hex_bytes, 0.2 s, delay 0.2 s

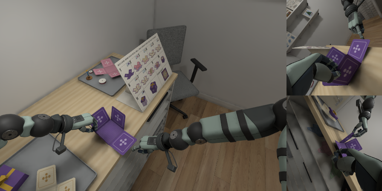R 10 606 244, -11 99 9, -96 -13 23, 0, tips 28 66 79, 25 92 102, 5 34 54, -8 31 49. L -214 521 303, 12 98 14, -75 19 -64, 0, tips 13 -33 104, 19 -44 104, 4 -41 105, -8 -36 47. Base. Camera 610, 0 72 70, 100 0 0

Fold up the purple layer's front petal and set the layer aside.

7E98527CE8077FD836FFF8008008008008008008008008008008008008068458048977EA7FFFFA800800800800800800800800800800800800800800800
